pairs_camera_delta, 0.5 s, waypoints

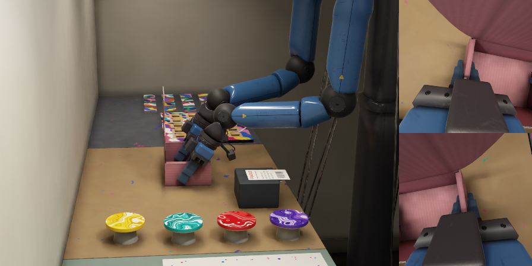R -65 75 2101, -56 80 21, -7 -30 95, 13. L -50 130 1909, -57 80 20, -8 -30 95, 14. Base. Camera 717, 0 -96 -30

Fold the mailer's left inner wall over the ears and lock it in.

R: position x=+0 y=+2 z=+1 rotation rx=-0.1 ry=-0.7 rz=+1.0 grip=-9 | L: position x=+1 y=+20 z=+0 rotation rx=-0.2 ry=-0.6 rz=+0.3 grip=-1 | base forward=+0 left=+0 turn_left=+0.0
